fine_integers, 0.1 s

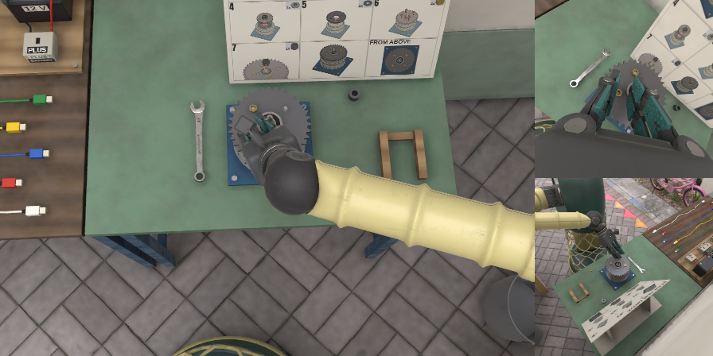R 624 104 161, 48 43 -77, 71 -70 6, 22. Camera 310 -22 1115, 25 8 -97, 31 -95 0
62394,10363,16103,-25414,-10973,-9585,2197

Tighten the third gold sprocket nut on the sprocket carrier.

61825,9634,16309,-26661,-13354,-6763,2483
